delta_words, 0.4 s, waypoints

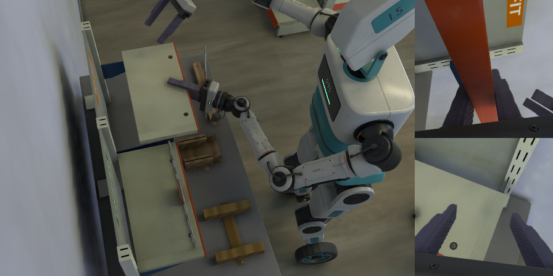R -157 1174 1157, -61 71 -35, -50 0 87, 86. L -99 1285 1008, -95 -6 32, 7 -100 1, 25. Base. Camera 2341, 2 85 52, 100 -2 0

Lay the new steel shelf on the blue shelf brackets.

R right 1 up 1 L left 66 near 21 tipleft 1 close 13 B500500500
